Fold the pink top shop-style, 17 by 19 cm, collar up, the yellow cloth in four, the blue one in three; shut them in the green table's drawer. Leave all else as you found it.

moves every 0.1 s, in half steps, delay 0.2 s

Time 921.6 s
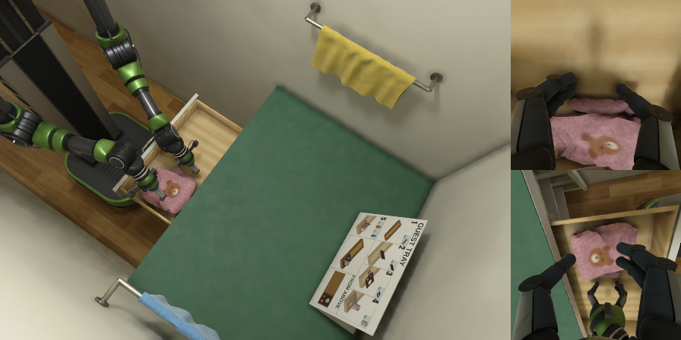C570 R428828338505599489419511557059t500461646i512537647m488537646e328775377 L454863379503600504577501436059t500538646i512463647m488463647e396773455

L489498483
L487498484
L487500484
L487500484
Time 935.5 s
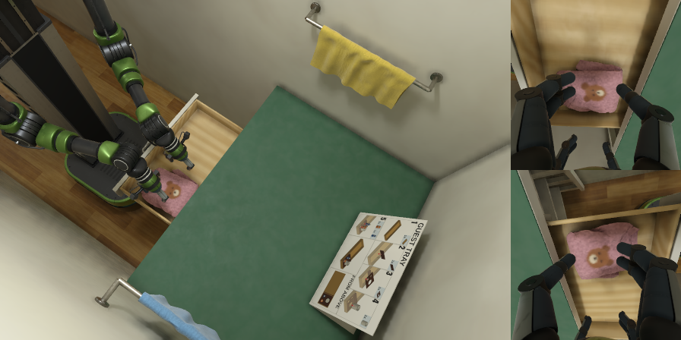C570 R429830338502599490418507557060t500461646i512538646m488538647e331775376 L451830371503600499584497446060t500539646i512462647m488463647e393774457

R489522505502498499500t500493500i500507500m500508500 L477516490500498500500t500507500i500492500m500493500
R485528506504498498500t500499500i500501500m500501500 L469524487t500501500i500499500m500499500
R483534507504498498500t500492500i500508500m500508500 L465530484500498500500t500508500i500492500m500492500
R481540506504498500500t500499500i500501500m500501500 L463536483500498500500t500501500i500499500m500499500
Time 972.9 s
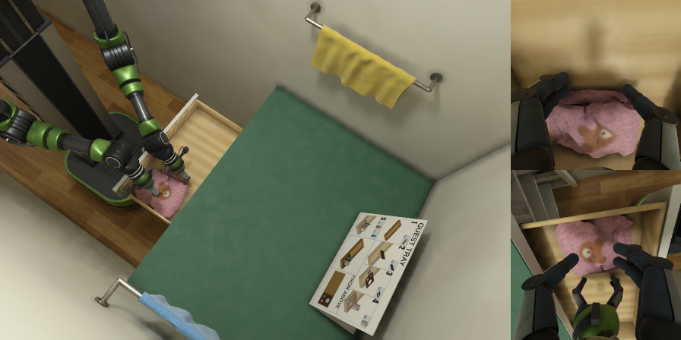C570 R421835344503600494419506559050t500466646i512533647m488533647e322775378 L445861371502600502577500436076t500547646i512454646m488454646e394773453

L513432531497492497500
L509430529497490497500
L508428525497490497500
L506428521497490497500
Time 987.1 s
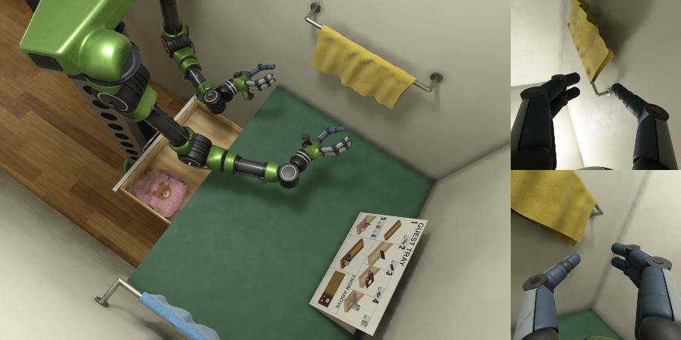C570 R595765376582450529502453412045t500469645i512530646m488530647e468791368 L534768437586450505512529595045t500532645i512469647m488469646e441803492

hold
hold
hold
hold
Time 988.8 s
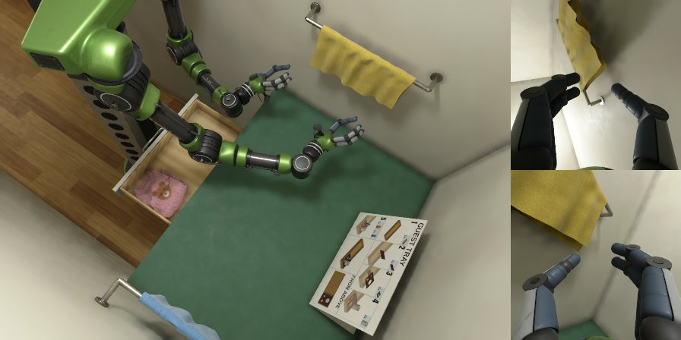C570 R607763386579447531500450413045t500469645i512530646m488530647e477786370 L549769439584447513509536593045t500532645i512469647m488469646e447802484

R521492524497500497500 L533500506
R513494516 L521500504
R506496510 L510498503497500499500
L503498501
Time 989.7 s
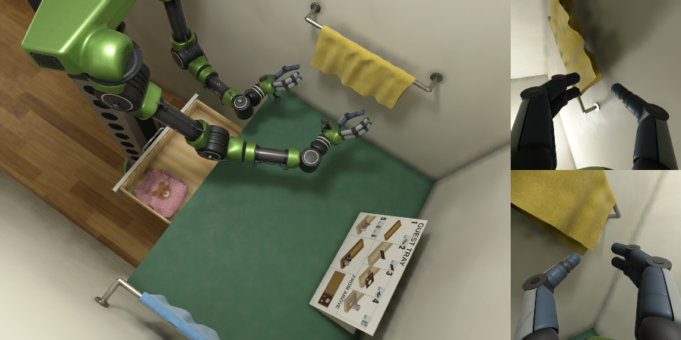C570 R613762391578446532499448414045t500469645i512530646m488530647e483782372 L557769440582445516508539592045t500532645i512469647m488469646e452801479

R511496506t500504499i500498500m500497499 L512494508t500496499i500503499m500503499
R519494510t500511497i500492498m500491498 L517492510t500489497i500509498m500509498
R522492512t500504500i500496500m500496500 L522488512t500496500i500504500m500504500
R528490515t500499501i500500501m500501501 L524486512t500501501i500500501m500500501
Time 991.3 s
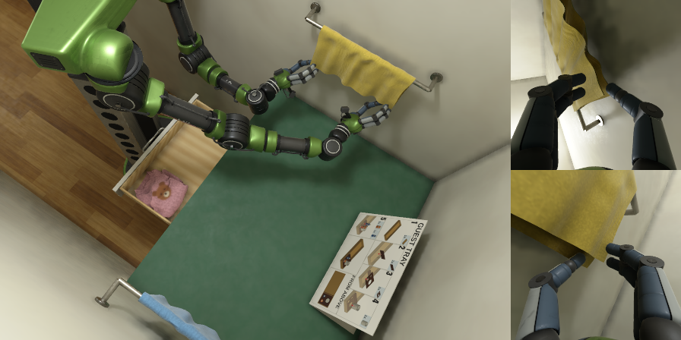C570 R630757401578445532499449414030t500476645i512523646m488523646e501765375 L570759440582445516508539592029t500524645i512477647m488477646e460799473

R507464491 L513476490
R503468492 L511478491
R501476493 L509482494
R498482494 L505486496
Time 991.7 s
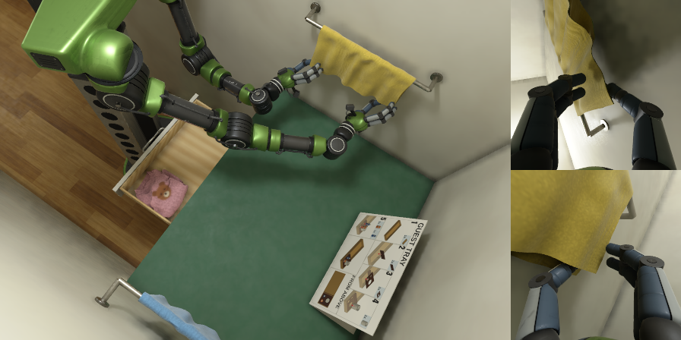C570 R632752400578446532499449414030t500476645i512523646m488523647e503761374 L573755438582445516508539592029t500524645i512477647m488477646e464798470

R498486496 L503492497
hold
R496494500
L498498501
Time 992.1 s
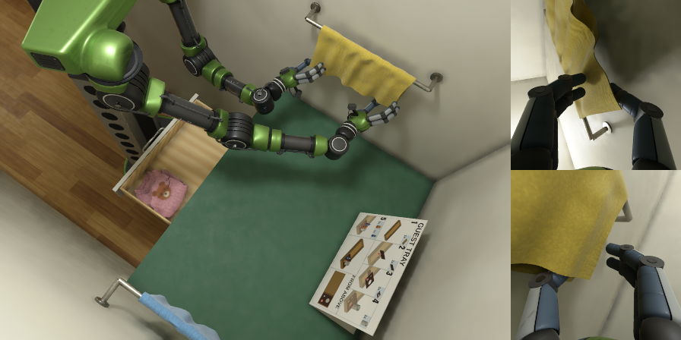C570 R633748399578446532499449414030t500476645i512523646m488523647e503761374 L575753437582445516508539592029t500524645i512477647m488477646e465797469

hold
R496498502
hold
Rt500501500m500499500
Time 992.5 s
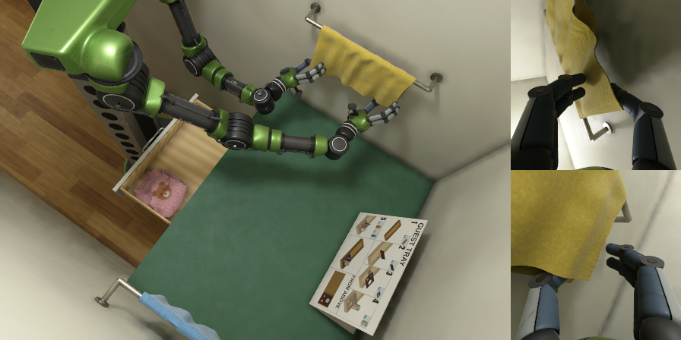C570 R633748399578446532499449414030t500476645i512523646m488523647e503761374 L575752437582445516508539592029t500524645i512477647m488477646e465797469

R495498504t500506498i500496499m500496499 L496498502
R494500507t500505500i500495500m500495500 L496498500
R492502507t500505499i500495499m500496499 L494498496
R492502507t500498501i500501500m500500501 L491498495
R494500507t500501500i500499500m500499500 L491498493
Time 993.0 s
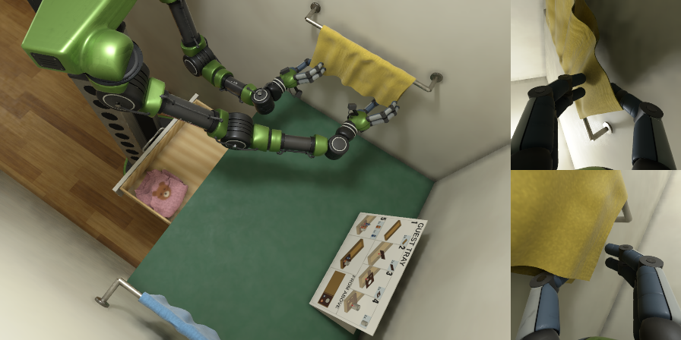C570 R633748399578446532499449414023t500480644i512520646m488520646e503761374 L575752437582445516508539592029t500524645i512477647m488477646e465797469

R494500507t500507498i500494499m500494499 L490498491
R494500507t500504501i500497501m500495500 L490498491
R492500507t500503501i500497501 L488498492
R492500507t500502502i500497501m500497501 L488498492
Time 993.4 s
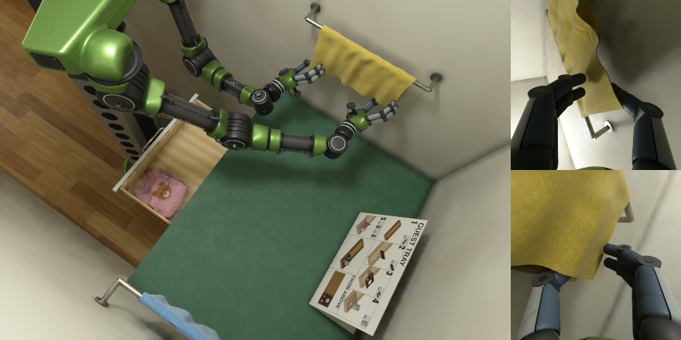C570 R632749400578446532499449414019t500482645i512518646m488518646e502762374 L574752436582445516508539592029t500524645i512477647m488477646e465797468

R492502507t500504500i500495500m500496500 L488498492
R493502509t500505500i500495500m500495500 L490498491
Rt500506500i500495500m500495500 L491498493
R496500506t500505500i500495500m500495500
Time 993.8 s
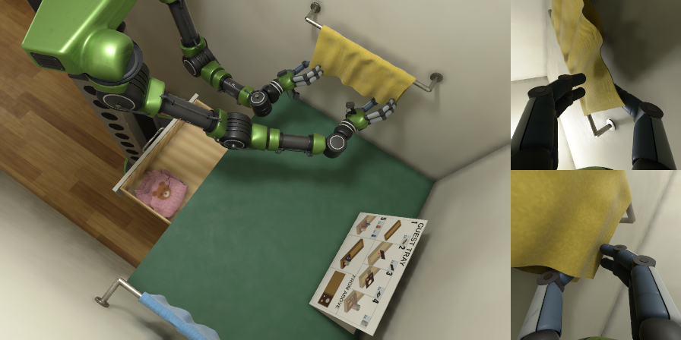C570 R632749401578446532499449414010t500486646i512513647m488513647e502763375 L572752434582445516508539592029t500524645i512477647m488477646e465797468

Rt500505500i500495500m500495500 L495500498
Rt500505500i500495500m500495500
Rt500505500i500494500m500495500
Rt500506500i500494500m500494500
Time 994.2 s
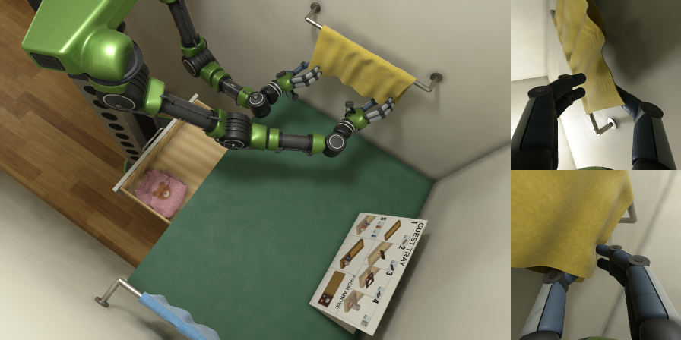C570 R631750402578446532499449414000t500492646i512508647m488507647e501763375 L571752433582445516508539592029t500524645i512477647m488477646e464797467

Rt500505498i500496498m500496498
Rt500516492i500487494m500487494
Rt500525485i500480489m500480489
Rt500528483i500477488m500477488
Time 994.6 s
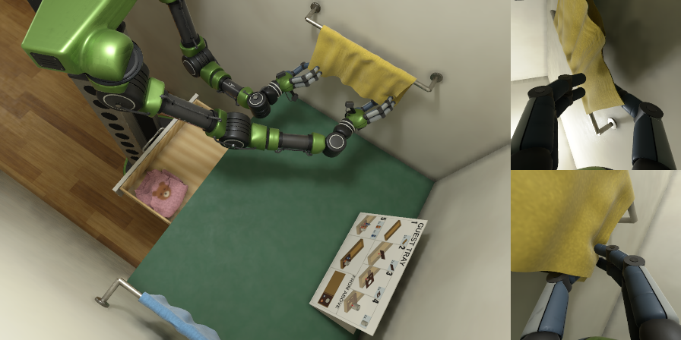C570 R631750402578446532499449414000t500494647i512506648m488506648e501763375 L571752433582445516508539592029t500524645i512477647m488477646e464797467

hold
hold
hold
hold
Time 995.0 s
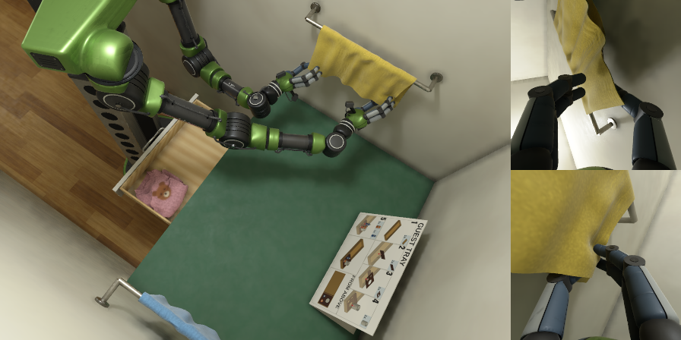C570 R631750402578446532499449414000t500497646i512505647m488505647e501763375 L571752433582445516508539592029t500524645i512477647m488477646e464797467

R494498500
R492496497
R491496493 L496502502
R487494488 L496504500
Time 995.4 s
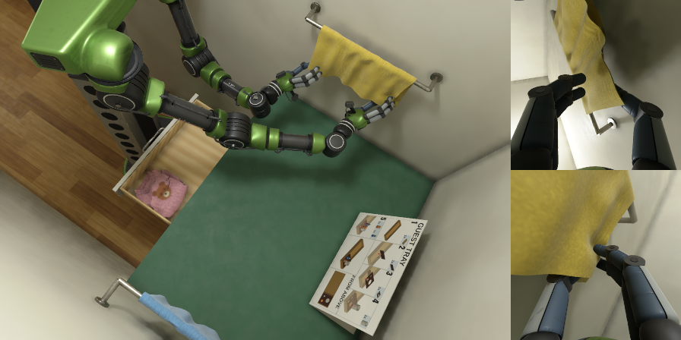C570 R631750402578446532499449414000t500497646i512505647m488505647e501763375 L571752433582445516508539592029t500524645i512477647m488477646e464797467

R485494484 L496508500
R482494482 L496508500
R481494480 L496510500
R480494478 L496510500
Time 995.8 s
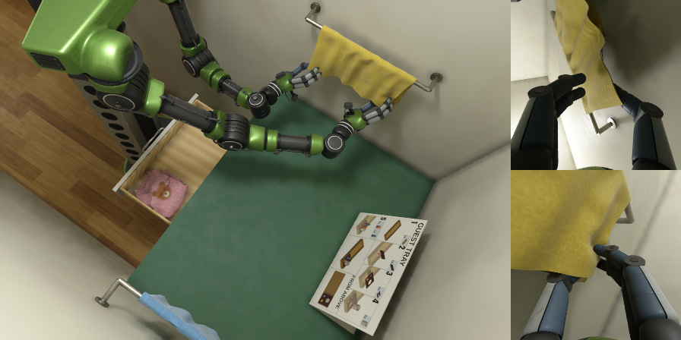C570 R630750400578446532499448414000t500497646i512505647m488505647e500765375 L571753433582445516508539592029t500524645i512477647m488477646e464797467

R481494480 L496510502
R481494480 L496508502
R482494482 L496508502
R482494483 L496508502
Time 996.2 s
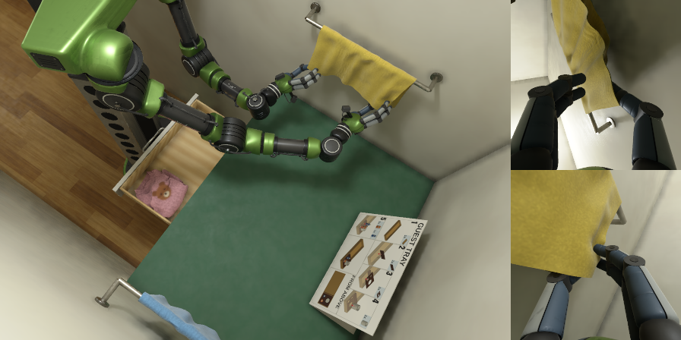C570 R627749396578446532499449414000t500497646i512505647m488505647e497769373 L570755433582445516508539592029t500524645i512477647m488477646e464797468

R487496488
R491498493 L496504502
hold
R496498500
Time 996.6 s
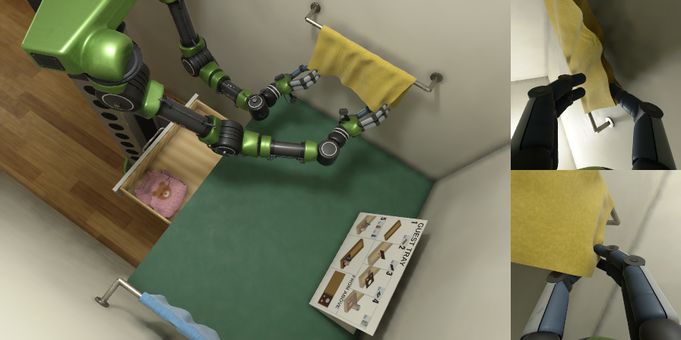C570 R625748394578446532499449414000t500497646i512505647m488505647e495771372 L570756433582445516508539592029t500524645i512477647m488477646e464798468

hold
hold
hold
L498498501
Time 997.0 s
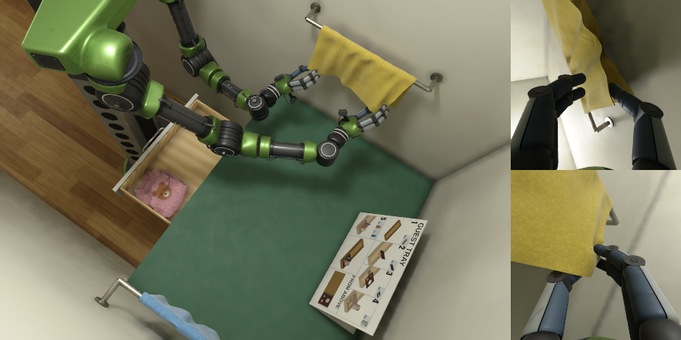C570 R624749393578446532499449414000t500497646i512505647m488505647e495771372 L570757433582445516508539592029t500524645i512477647m488477646e463798468

hold
hold
hold
hold
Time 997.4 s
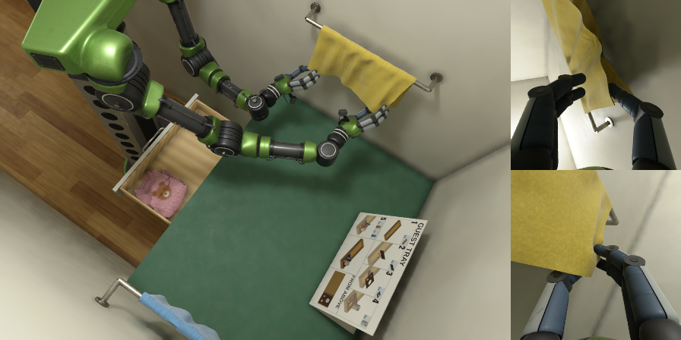C570 R624749393578446532499449414000t500497646i512505647m488505647e495771372 L570757433582445516508539592029t500524645i512477647m488477646e463798468

hold
hold
hold
hold
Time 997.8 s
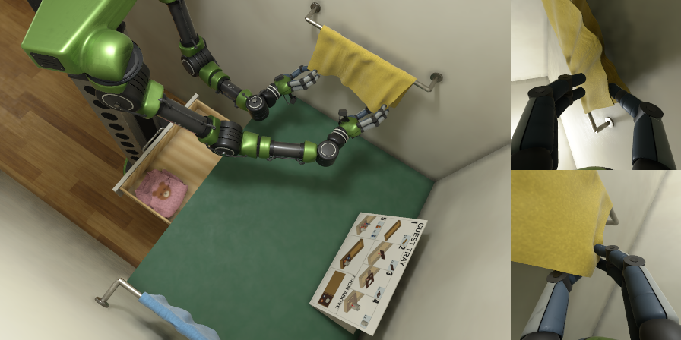C570 R624749393578446532499449414000t500497646i512505647m488505647e495771372 L570757433582445516508539592029t500524645i512477647m488477646e463798468

hold
hold
hold
hold
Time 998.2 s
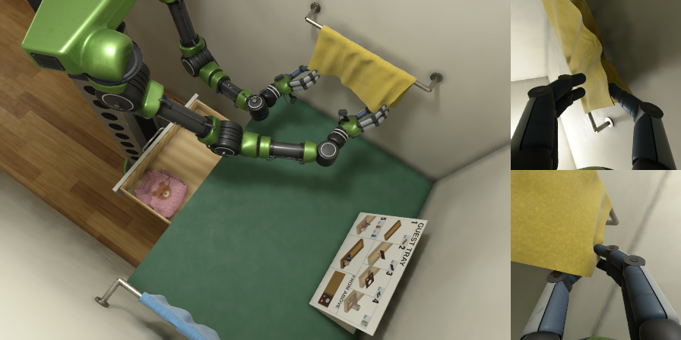C570 R624749393578446532499449414000t500497646i512505647m488505647e495771372 L570757433582445516508539592029t500524645i512477647m488477646e463798468

hold
hold
hold
hold
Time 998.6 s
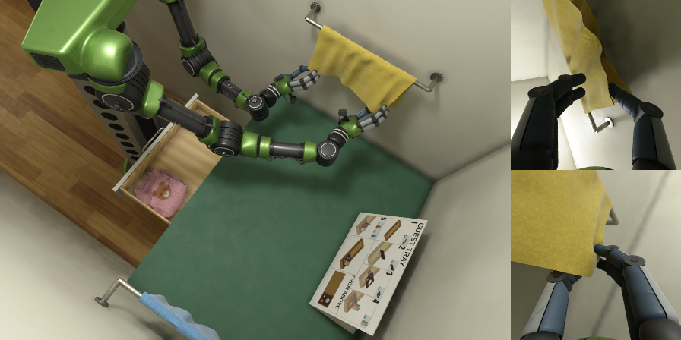C570 R624748393578446532499449414000t500497646i512505647m488505647e495771372 L570757433582445516508539592029t500524645i512477647m488477646e463798468

hold
L499496503
L500494504
L500490506
L503488507
L502484506
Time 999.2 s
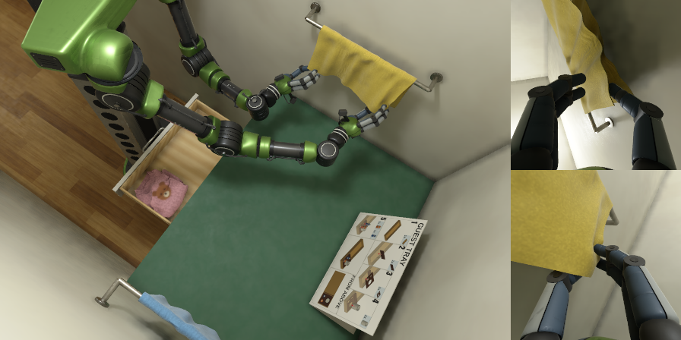C570 R624749393578446532499449414000t500497646i512505647m488505647e495771372 L570757433582445516508539592029t500524645i512477647m488477646e464798468

L502482504
L501480502
L500480500
L500484500
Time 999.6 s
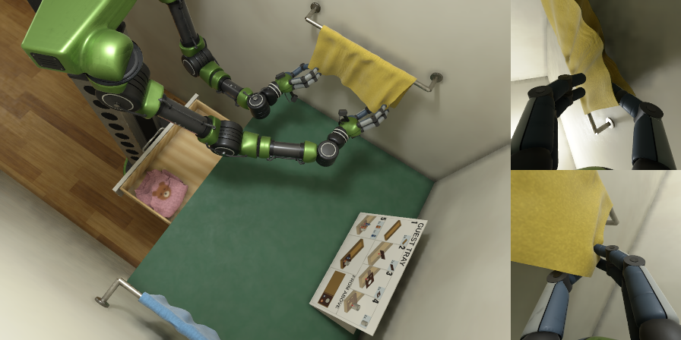C570 R624749393578446532499449414000t500497646i512505647m488505647e495771372 L571755434582445516508539592029t500524645i512477647m488477646e464797468

L500488500
hold
hold
hold
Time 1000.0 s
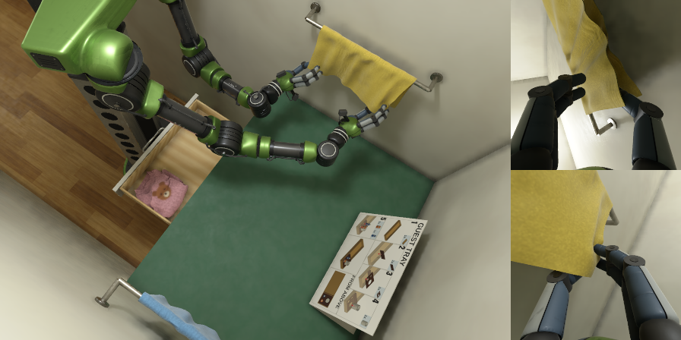C570 R624748393578446532499449414000t500497646i512505647m488505647e495771372 L571752433582445516508539592029t500524645i512477647m488477646e465797467

L497500503i500501500
L496500506t500496499i500504499m500503499
L497502508t500497500i500504500m500503500
L497502508t500496499i500504499m500503499
L497502508t500489496i500509497m500509497
